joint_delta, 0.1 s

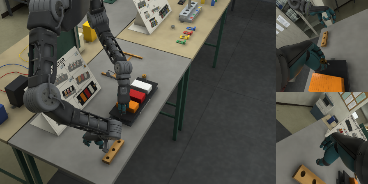R joints 11 56 -64 85 -95 75 21, 185 -332 82, -4 23 -97, -99 15 8, 44, tips 15 17 124, 24 77 125, 6 77 125, -10 40 66. L joints -4 11 -52 86 24 -42 -35, 258 -80 87, 1 0 -100, -26 97 -1, 19, tips 16 -28 125, 23 -62 125, 6 -63 125, -10 -43 56. Torso joints 650. Base. Camera 587 -1222 1280, -15 73 -67, 98 20 0

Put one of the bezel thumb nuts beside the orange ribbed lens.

R500500500500500500500499t500500500i500500500m500500500r500500499 L500500500499500501500485t501479493i498510497m500510496r500500500
